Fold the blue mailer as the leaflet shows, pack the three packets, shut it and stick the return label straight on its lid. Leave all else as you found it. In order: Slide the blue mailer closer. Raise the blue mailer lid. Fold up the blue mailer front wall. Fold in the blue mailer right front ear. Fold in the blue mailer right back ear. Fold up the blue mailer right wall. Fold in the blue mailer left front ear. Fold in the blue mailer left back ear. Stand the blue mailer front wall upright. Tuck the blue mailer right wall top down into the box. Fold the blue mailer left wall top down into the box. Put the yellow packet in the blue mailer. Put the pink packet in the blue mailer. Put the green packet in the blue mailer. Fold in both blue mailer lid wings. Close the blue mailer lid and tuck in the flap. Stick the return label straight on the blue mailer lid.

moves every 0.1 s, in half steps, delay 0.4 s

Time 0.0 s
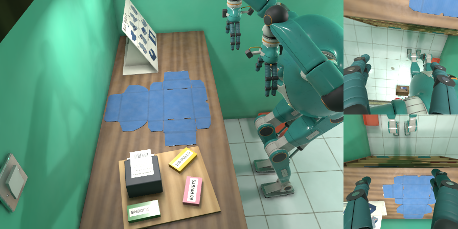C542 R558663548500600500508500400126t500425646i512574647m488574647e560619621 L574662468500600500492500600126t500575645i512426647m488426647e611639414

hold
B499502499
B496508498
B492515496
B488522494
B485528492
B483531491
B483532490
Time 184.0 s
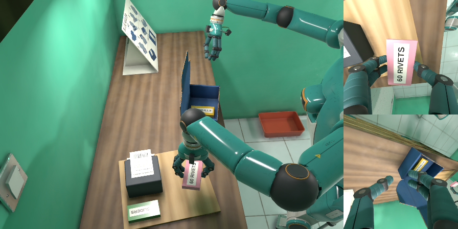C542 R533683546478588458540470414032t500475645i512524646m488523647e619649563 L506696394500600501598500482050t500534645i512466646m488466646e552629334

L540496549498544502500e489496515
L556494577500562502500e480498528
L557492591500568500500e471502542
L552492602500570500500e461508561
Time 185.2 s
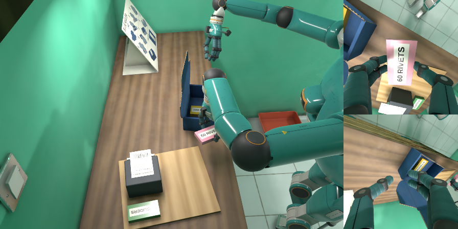C542 R533684546478588459540470414032t500475645i512524646m488523647e619649563 L525693439500600500537500407050t500534645i512466647m488466646e537632361

L488512629502522502500e526512632
L485530613e535520621
L481554591e538532601
L481574561e532542573
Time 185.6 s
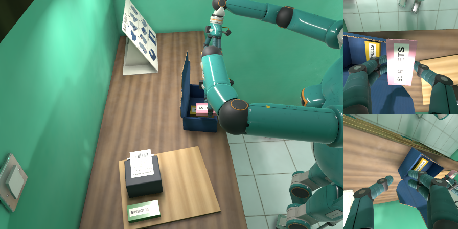C542 R533684546478588459540470414032t500475645i512524646m488523647e619649563 L527693470500600500490500401050t500534645i512466647m488466646e534634392

L488592529e521552540
L491584507e509546515
L496558500
L498532498t500490498i500508499m500508499
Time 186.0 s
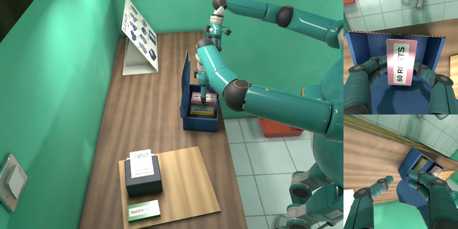C542 R533683546478588459540470414032t500475645i512524646m488523647e619649563 L524702493500600500483500401050t500534645i512466647m488466646e542639419

Lt500499500i500501500m500501500
Lt500501500i500499500m500499500
Lt500503500i500497500m500497500
Lt500503500i500496500m500496500
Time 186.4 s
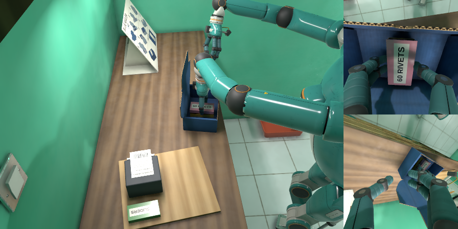C542 R533684546478588459540470414032t500475645i512524646m488523647e619649563 L523717496500600500484500401050t500534645i512466647m488466646e545648425

Lt500508500i500492500m500492500
L500500500498500500500t500508500
hold
hold
hold
